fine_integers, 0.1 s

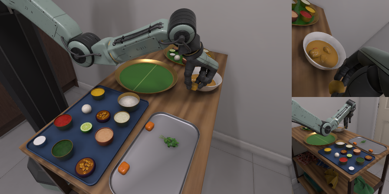R 716 341 100, 0 -1 -100, 45 89 -1, 25, tips 20 35 149, 31 80 150, 8 79 150, -13 51 69. Base. Camera 874 -172 456, -46 60 -65, 77 63 4
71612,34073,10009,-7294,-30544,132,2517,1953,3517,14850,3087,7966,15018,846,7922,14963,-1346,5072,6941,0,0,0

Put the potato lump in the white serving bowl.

72060,39214,9993,-7708,-30503,35,1065,1964,4077,14736,3051,7704,14966,840,7708,14921,-1347,5105,6980,2,0,5
